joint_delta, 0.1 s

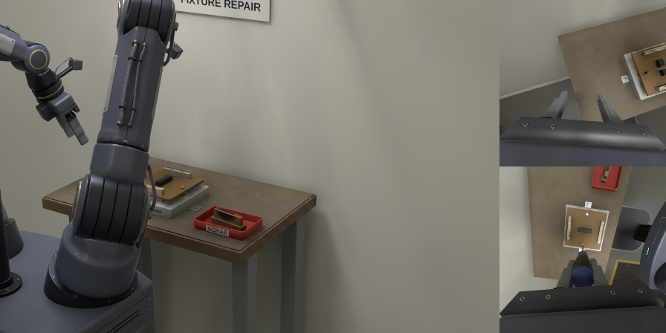R joints -38 43 -1 68 -16 82 -62, 474 51 206, 0 0 -100, -97 -22 0, 29. L joints 40 13 39 115 -30 34 -7, 461 245 119, 39 -16 -91, -37 -93 0, 58. Torso joints 490. Base. Camera -914 -1062 769, 80 48 -37, 52 -86 0

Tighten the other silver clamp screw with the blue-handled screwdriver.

R465501437507540485754471 L500500501499501501499500 B500500500
